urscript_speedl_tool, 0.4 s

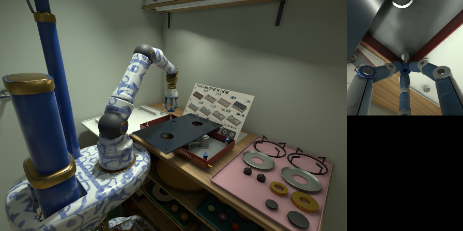R 1 420 1111, 2 100 2, -84 0 54, 15, tips 0 -16 146, 14 8 146, -13 7 146. Base. Camera 527, 2 38 92, 100 -4 0

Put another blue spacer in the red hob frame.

speedl(in_tool([0.006, -0.002, 0.015, 0.00, 0.00, 0.00]), a=5)
rq_move(255)
set_thumb([0.000, 0.000, 0.000])
set_index([0.000, 0.000, 0.000])
set_middle([0.000, 0.000, 0.000])
set_base([0.000, 0.000, 0.000])
